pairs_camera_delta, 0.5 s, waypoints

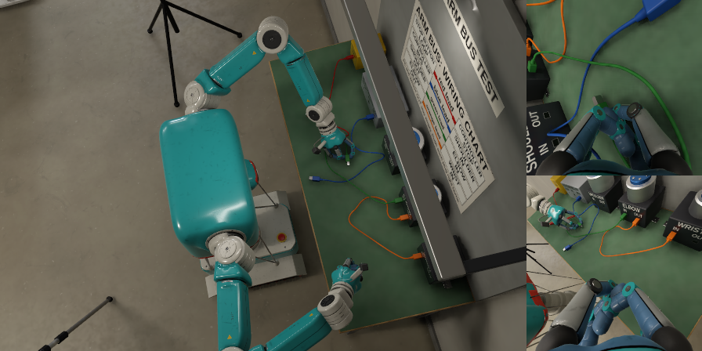R 260 252 1372, 37 -42 83, 23 90 36, 19, tips 0 9 110, -18 0 73, 0 41 123, 13 0 96. L 278 -57 1676, 44 76 48, -90 37 23, 8, tips 0 -8 111, -17 0 75, 0 -29 122, 13 0 97. Base. Camera 1577, -12 -35 -93

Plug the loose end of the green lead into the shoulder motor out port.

R: grip=-15 thumb thumb_x=+0 thumb_y=+14 thumb_z=-18 index index_x=+0 index_y=+0 index_z=+6 middle middle_x=+0 middle_y=+0 middle_z=+0 ring ring_x=+2 ring_y=+0 ring_z=+2 | L: position x=-4 y=-3 z=-17 rotation rx=-0.7 ry=-0.3 rz=-0.3 grip=-8 thumb thumb_x=+0 thumb_y=-15 thumb_z=-19 index index_x=+0 index_y=+0 index_z=+5 middle middle_x=+0 middle_y=+14 middle_z=-5 ring ring_x=+2 ring_y=+0 ring_z=+1 | base forward=+0 left=+0 turn_left=+0.0
